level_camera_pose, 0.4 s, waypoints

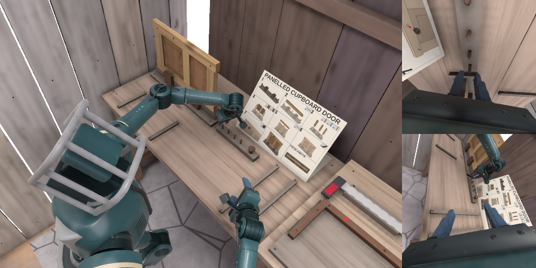R 136 945 577, -2 46 89, 45 -79 42, 67. L 111 1098 1031, -17 93 33, -90 0 -45, 24. Base. Camera 1170, 1 75 66, 100 -1 0
R534736394498546589545421542067 L528775508483593533410500455024 B500500500

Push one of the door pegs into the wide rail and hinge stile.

R534736394497546589545421542067 L528781508484593533411500455024
